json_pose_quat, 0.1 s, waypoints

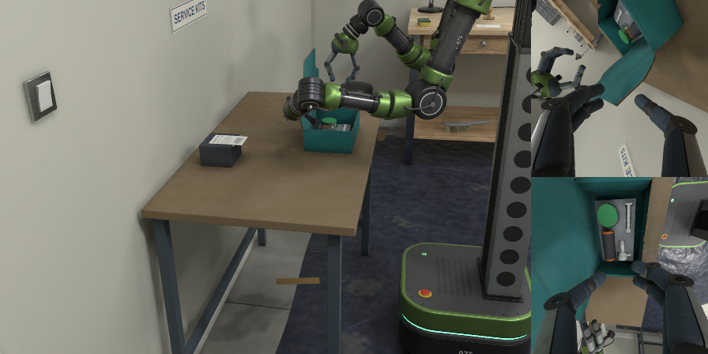R 483 15 1032, 10 11 -99, -99 -6 -11, 36, tips 0 -28 145, 12 25 146, -12 26 147. L 587 200 997, 4 -97 -24, 73 19 -66, 42, tips 0 30 145, 12 -29 146, -12 -29 146. Base. Camera 270 1984 1596, 22 -88 -43, -97 -22 -4
{"right": {"position": [0.483, 0.015, 1.032], "rotation": [0.075, -0.729, 0.681, 0.001], "gripper": 0.036, "thumb": [0.000, -0.028, 0.145], "index": [0.012, 0.025, 0.146], "middle": [-0.012, 0.026, 0.147]}, "left": {"position": [0.587, 0.200, 0.997], "rotation": [0.261, 0.301, 0.728, -0.558], "gripper": 0.042, "thumb": [0.000, 0.030, 0.145], "index": [0.012, -0.029, 0.146], "middle": [-0.012, -0.029, 0.146]}, "base": [0.000, 0.000, 0.000]}

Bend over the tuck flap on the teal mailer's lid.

{"right": {"position": [0.488, 0.033, 1.088], "rotation": [0.115, -0.731, 0.673, -0.013], "gripper": 0.030, "thumb": [0.000, -0.024, 0.144], "index": [0.012, 0.023, 0.146], "middle": [-0.012, 0.023, 0.146]}, "left": {"position": [0.586, 0.201, 0.997], "rotation": [0.263, 0.299, 0.728, -0.558], "gripper": 0.041, "middle": [-0.012, -0.030, 0.147]}, "base": [-0.001, 0.000, -0.001]}
